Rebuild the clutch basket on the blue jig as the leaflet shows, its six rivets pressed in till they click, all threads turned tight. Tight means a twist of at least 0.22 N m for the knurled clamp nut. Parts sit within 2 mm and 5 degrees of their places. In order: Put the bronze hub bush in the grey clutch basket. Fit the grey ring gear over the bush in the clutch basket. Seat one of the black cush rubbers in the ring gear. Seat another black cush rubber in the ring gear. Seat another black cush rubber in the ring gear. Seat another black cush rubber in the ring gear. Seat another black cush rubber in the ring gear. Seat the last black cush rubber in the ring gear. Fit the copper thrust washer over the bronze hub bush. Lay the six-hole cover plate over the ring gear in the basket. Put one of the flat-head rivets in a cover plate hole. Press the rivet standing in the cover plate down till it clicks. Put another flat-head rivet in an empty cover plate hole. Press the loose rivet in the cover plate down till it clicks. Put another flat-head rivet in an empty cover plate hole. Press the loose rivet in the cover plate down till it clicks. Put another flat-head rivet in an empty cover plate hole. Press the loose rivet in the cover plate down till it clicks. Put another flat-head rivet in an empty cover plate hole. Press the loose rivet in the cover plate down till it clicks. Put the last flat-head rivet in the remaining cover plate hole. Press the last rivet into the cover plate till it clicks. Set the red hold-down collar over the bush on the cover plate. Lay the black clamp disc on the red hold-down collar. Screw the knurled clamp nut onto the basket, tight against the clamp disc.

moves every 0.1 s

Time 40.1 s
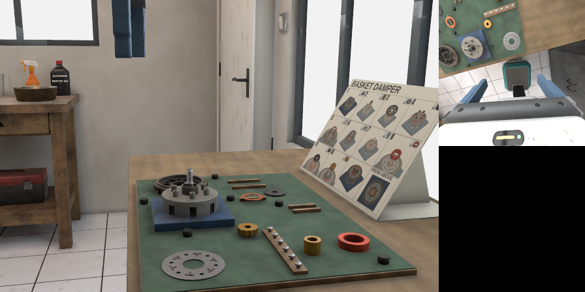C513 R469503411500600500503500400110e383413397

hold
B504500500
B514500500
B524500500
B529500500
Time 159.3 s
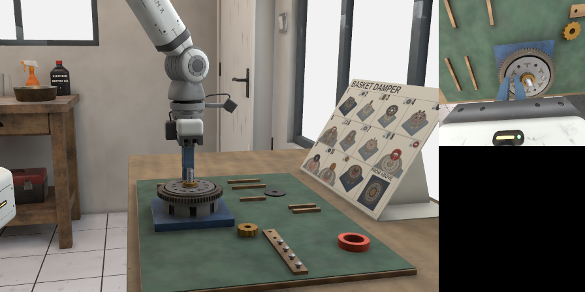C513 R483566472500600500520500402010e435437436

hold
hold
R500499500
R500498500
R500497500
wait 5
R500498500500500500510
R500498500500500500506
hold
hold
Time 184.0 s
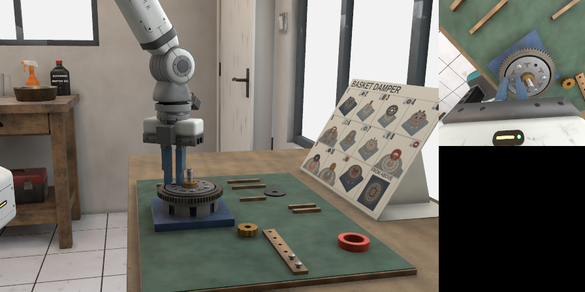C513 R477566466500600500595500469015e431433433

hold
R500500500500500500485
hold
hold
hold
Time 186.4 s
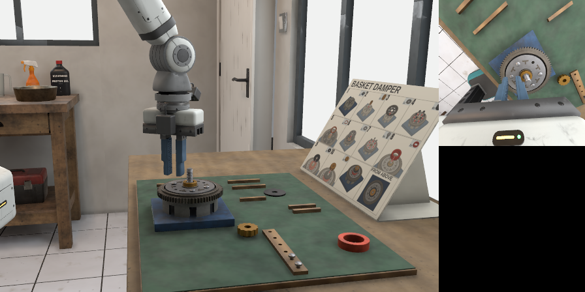C513 R477559465500600500595500469016e428430430

R517471483500499500500
R526483474500497500504
R529495470500491500500
R527504472500485500500
R525508474500482500500
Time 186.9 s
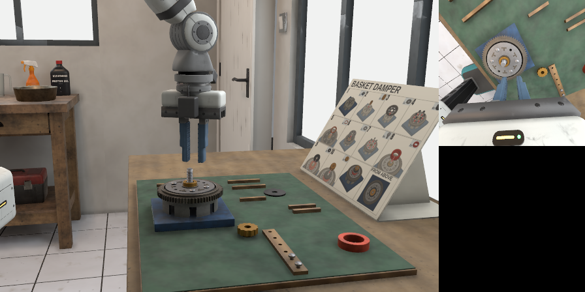C513 R489552453500600500598500481020e430428422

R525510474500481500500
R525511473500481500500
R526511474500481499500
R525511474500480499500
R525510474500480500500
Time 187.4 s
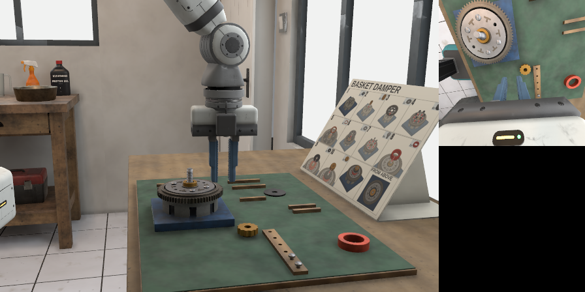C513 R503558440500600500599500516020e440434417

R525510474500481500500
R525511474500481499500
R525511473499481499500
R525510473499481499500
R525511474500481500500
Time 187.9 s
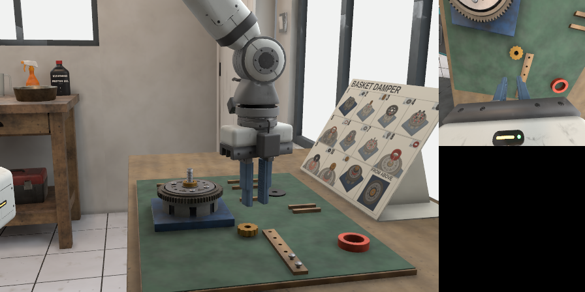C513 R516563426500600500587500549020e450441411

R525513475500482500500
R525515475500487500500
R523517476500492500500
R515516483
R507514492500499499500
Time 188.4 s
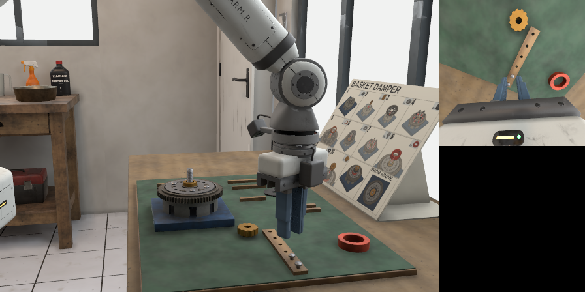C513 R528571414499600500575500566020e460450406

R502508498
hold
hold
hold
hold
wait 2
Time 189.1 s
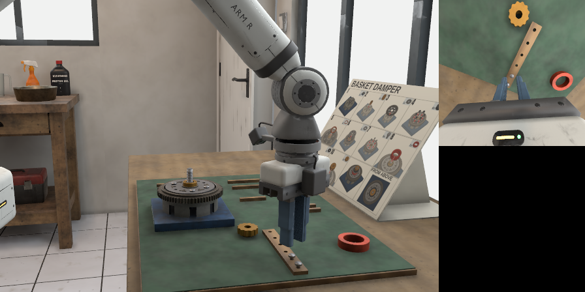C513 R529573413500600500575500567020e461451405

R500505500
R500511500
R500514500
R499513500
R500507500
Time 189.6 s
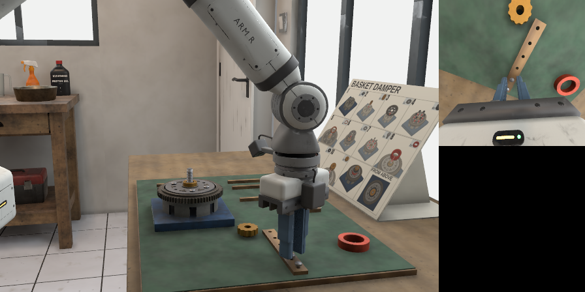C513 R529579413500600500575500567020e463454406

R500502500
hold
R499500500500500500480
hold
hold
hold
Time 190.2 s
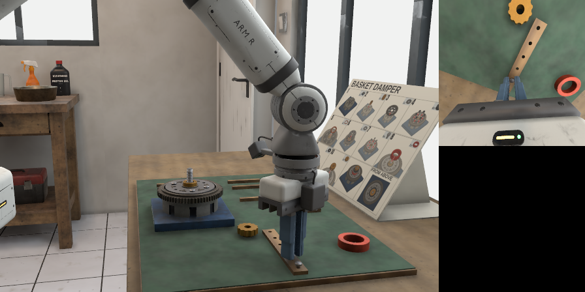C513 R529579413500600500575500567010e463455406

hold
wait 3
R500494500
R499487502
R493480511
R486476521
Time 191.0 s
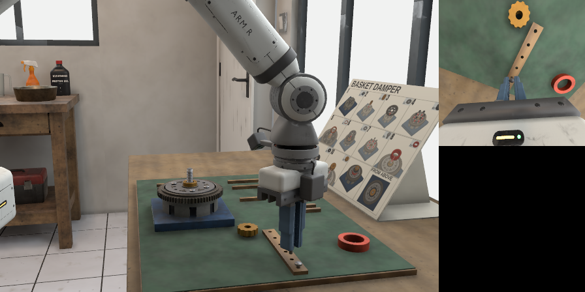C513 R528576414500600500575500566010e461451406

R479478531
R475481537
R473485541
R473486543
R472487543
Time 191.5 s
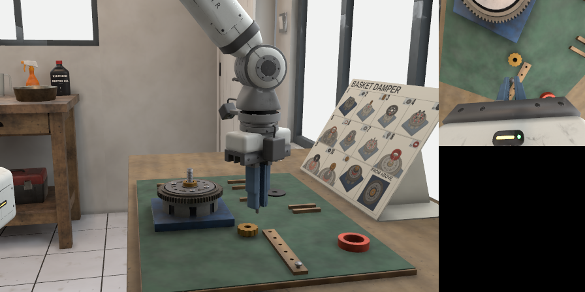C513 R515565434501600500575500567010e450442416

R471488543
R471488543
R472488544
R472489543
R473491541
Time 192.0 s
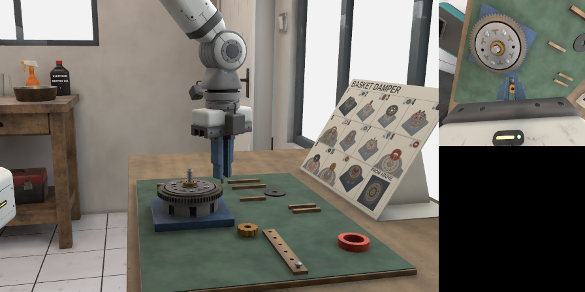C513 R500559457501600500575499566010e439436426

R476499536
R481507529
R490512516
R497512505
R499508500
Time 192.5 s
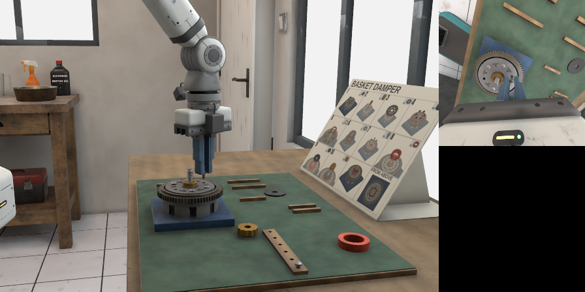C513 R491561469500600500575500567010e437437433

hold
R500500500
hold
hold
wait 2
R500502500
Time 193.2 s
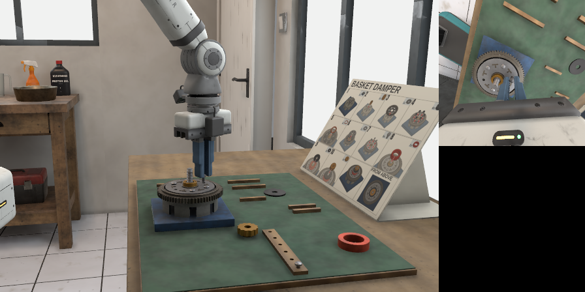C513 R491563469500600500575500567010e437437433

R500505500
R500507500
R500507500
R500505500
R500502500500500500510
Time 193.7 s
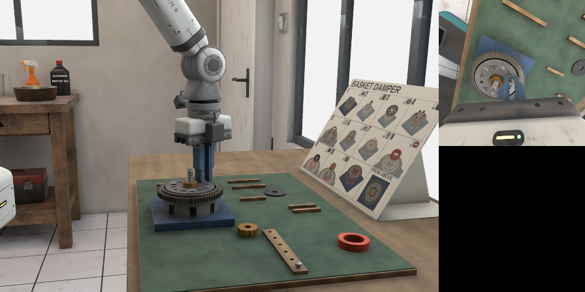C513 R491566469500600500575500567010e439439434

R500500500500500500505
hold
hold
hold
hold
R500499500
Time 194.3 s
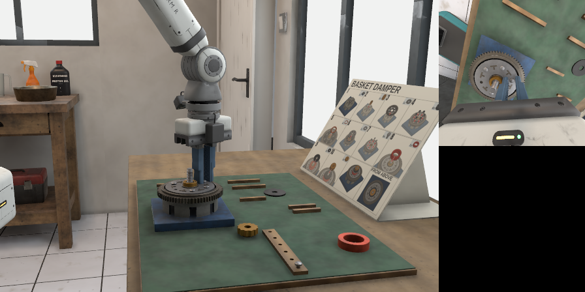C513 R491566469500600500575500567015e439439434

R500496500
R500494500
hold
hold
R500500500500500500492
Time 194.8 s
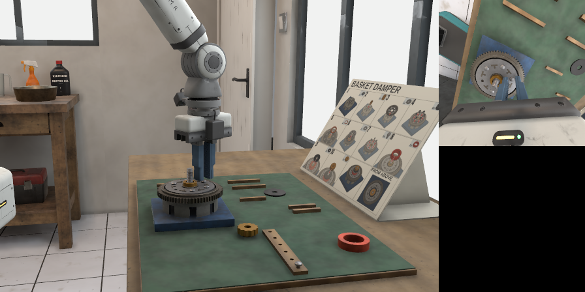C513 R492564469500600500575500567015e438438433

hold
hold
hold
R500501500
R500505500
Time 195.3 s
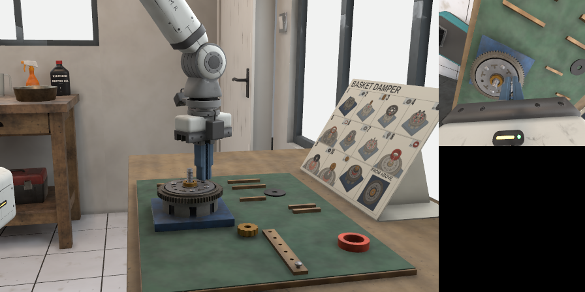C513 R492564469500600500575500567004e438438433

R500510500
R500508500
hold
R500502500
R500498500499500500511
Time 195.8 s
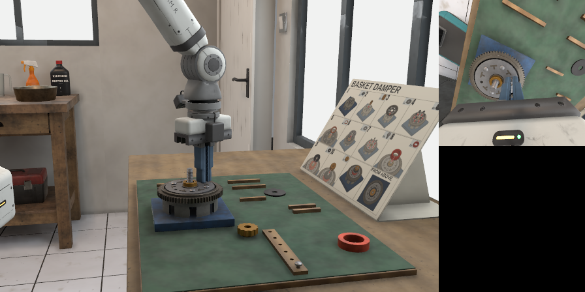C513 R492565469500600500575499567004e439439434

R500497500
R500497500500500500500
hold
R500500500
R499503500
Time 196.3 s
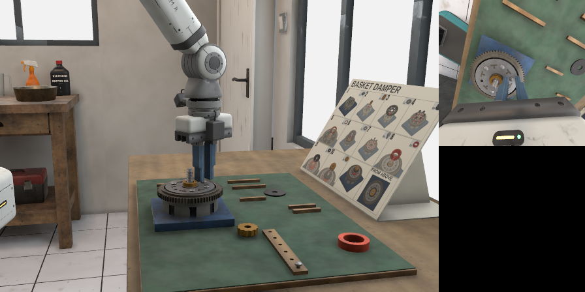C513 R492565469500600500575500567015e438438434

R499505500
R500504500
hold
hold
R500499500500500500485
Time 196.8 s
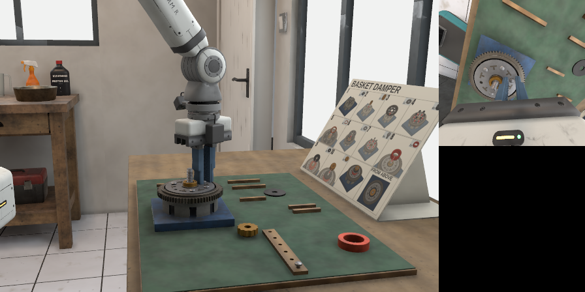C513 R491566469500600500575500567015e439439434

hold
hold
hold
hold
R500498500
R500497500
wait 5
R500497500500500500510
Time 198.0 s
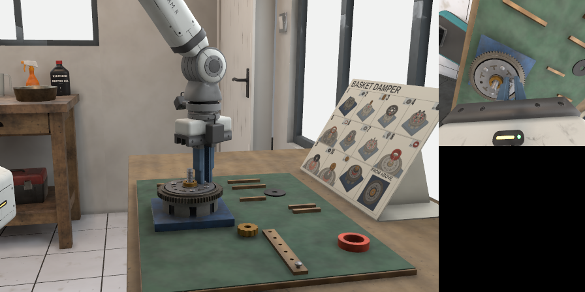C513 R491566469500600500575500567010e439439434

R500497500500500500506
hold
hold
hold
hold
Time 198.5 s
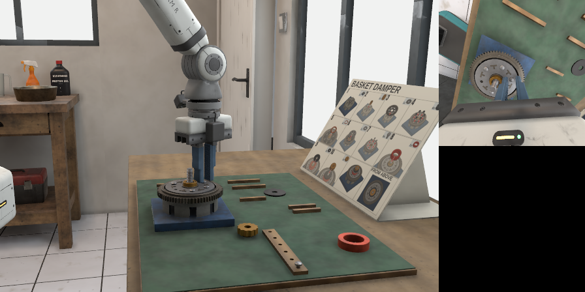C513 R492565469500600500575500567016e438439434

hold
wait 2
R500494500
R500486500
R501475498
R504467493
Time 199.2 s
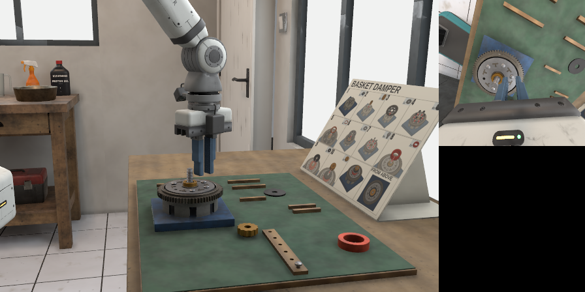C513 R492560469500600500575500567016e436436432

R512470481
R519481468500500500504
R524495460
R526505457
R526512456
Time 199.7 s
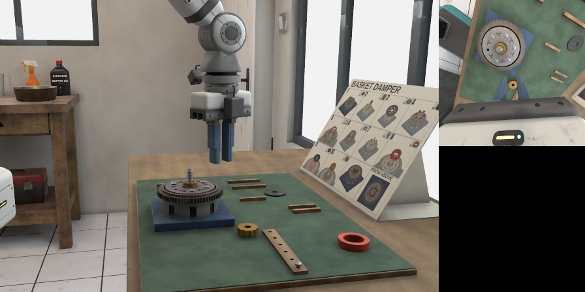C513 R502552452500600500575500567020e438433422

R527515456
R527516456
R526515456
R526515455
R526515455
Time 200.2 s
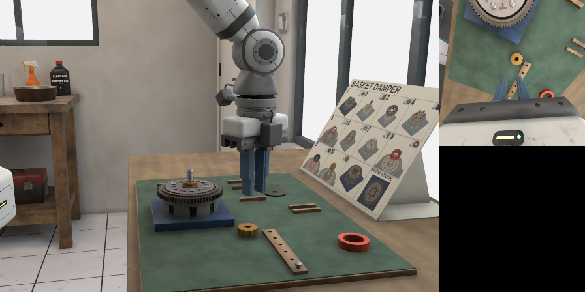C513 R516560429500600500575500567020e449440413

R526516457
R525517459
R522518463
R518518468
R512516480
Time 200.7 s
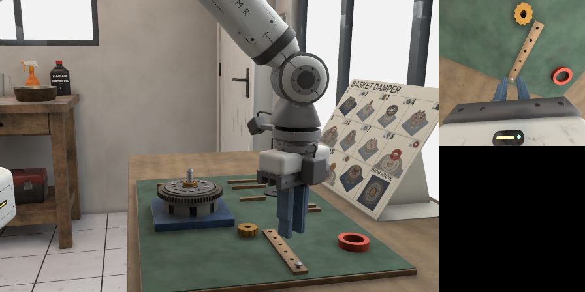C513 R529570409500600500575500567020e460449403

R506513491
R501508498
hold
hold
R500499500
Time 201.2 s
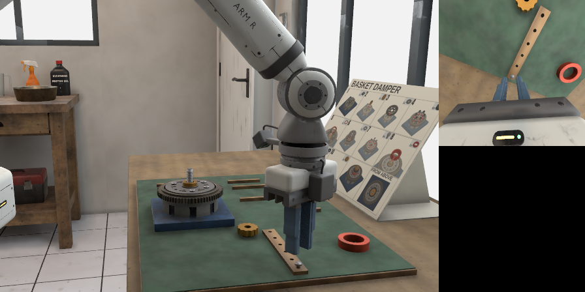C513 R530573406500600500575500567020e462452402

hold
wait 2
R500505500
R500511500
R500514500
R500513499
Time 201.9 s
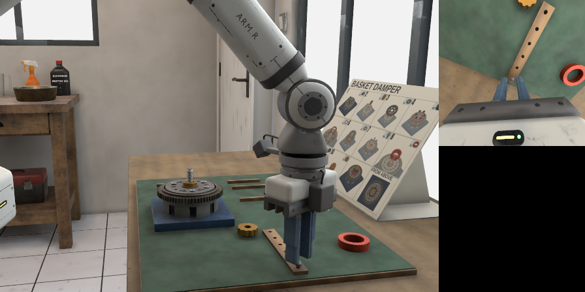C513 R530577406500600500575500567020e463454402

R500507499
hold
hold
R500500500501500500480
hold
R500500500500500500500
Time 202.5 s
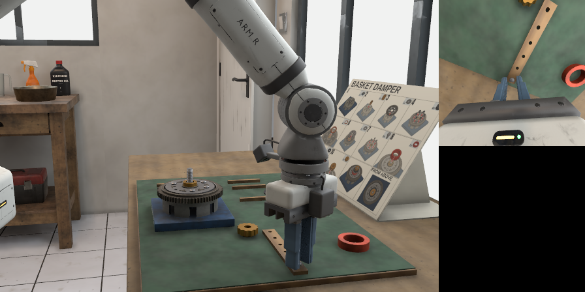C513 R530579406500600500575500567020e464455402

hold
hold
hold
hold
hold
R500493500
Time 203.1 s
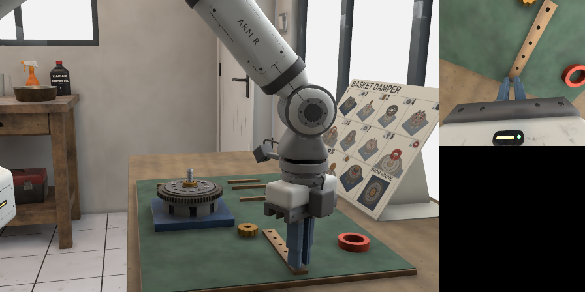C513 R530579406500600500575500567010e464455402

R499485501
R494475506
R488470512
R478473522
R469480531
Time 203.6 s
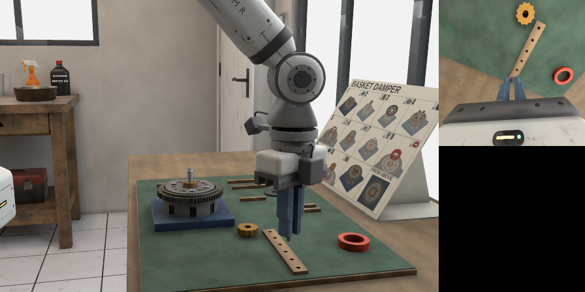C513 R525567411501600500575500567010e457446404

R463487537
R461491539
R461493539
R461493539
R461493539
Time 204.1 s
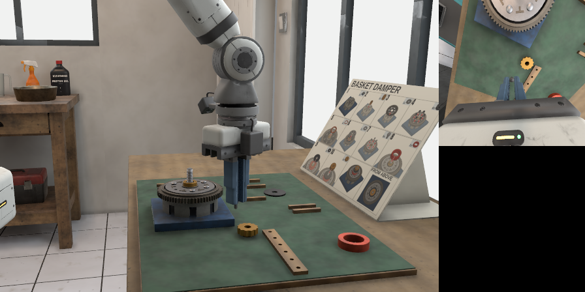C513 R505562431501600500575500567010e444436414

R460493540
R461494540
R462495538
R464498535
R468501531
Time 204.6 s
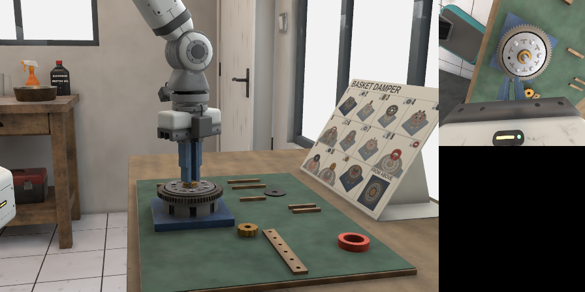C513 R484560451501600500575500567010e432430423

R479506521
R490509511
R497507504
hold
hold
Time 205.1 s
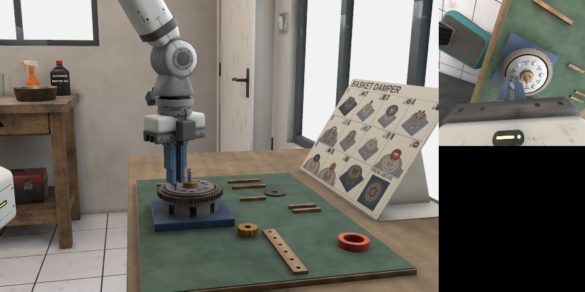C513 R478563457500600500575500567010e430430427

hold
hold
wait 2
R500503499
R500506500
R500507500
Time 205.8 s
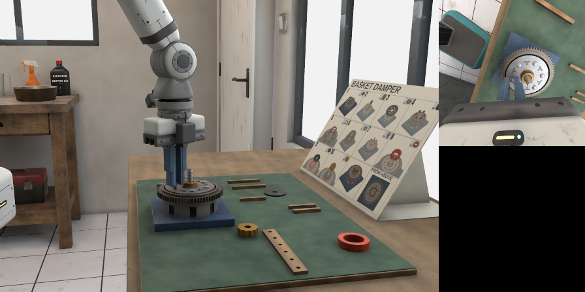C513 R478564457500600500575500567010e431431427

R500507500
hold
R500501500500500500510
R500500500500500500505
hold
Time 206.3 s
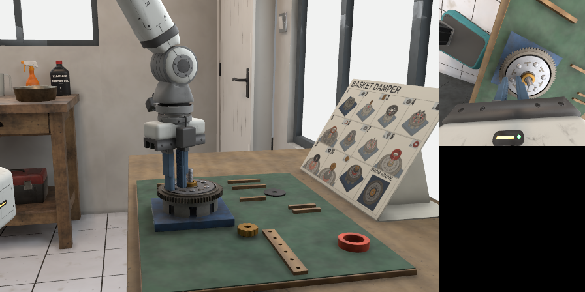C513 R478566457500600500575500567016e432432428

hold
R500500501
R500496500
R500494500
R500495500
